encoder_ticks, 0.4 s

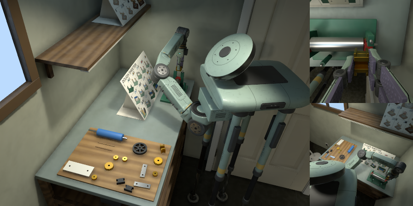R joints 43 120 77 77 62 108 -103, 241 -518 190, 0 1 -100, -43 -90 -1, 23. Torso joints 585. Base. Camera 653 1026 1082, -13 -78 -61, -99 14 3
2542,3414,2921,2925,2755,3281,873,23,585,0,0,2048

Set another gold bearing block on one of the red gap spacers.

2578,3412,2941,2886,2770,3275,885,12,585,0,0,2048
